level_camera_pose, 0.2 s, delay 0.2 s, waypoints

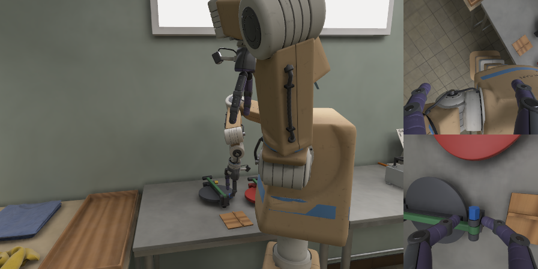R 123 508 1124, -11 96 27, 24 29 -93, 34, tips 0 -25 146, 0 25 146. L 92 67 584, -13 99 5, 37 0 93, 126, tips 0 75 146, 0 -74 147. Base. Camera 1473, -1 19 98, 100 3 0
R531627531489596527524529407034t500500500i500500500 L523517396487599505537500593126t500500500i500500500 B500500500

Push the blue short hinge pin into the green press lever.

R525604518489596527523529407060t500487500i500513500 B499500500
